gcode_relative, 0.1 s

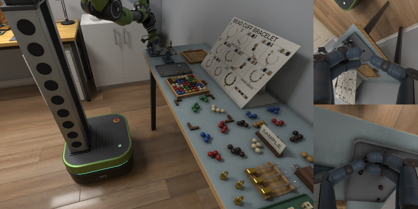R 473 112 808, 6 7 -100, -34 94 4, 3, tips 0 -10 129, 12 11 131, -12 8 130. L 474 343 961, 0 -50 -87, 71 61 -35, 13, tips 0 15 130, 12 -15 131, -12 -14 131. Base. Camera 190 -990 1308, 20 75 -63, 97 -26 0

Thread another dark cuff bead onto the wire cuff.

T1 G91 G1 X-1.2 Y-0.4 Z8.6 A0.7 B-0.2 C0.5 S0.5
T2 G91 G1 X0.0 Y0.0 Z0.0 A0.0 B0.0 C0.0 S12.2
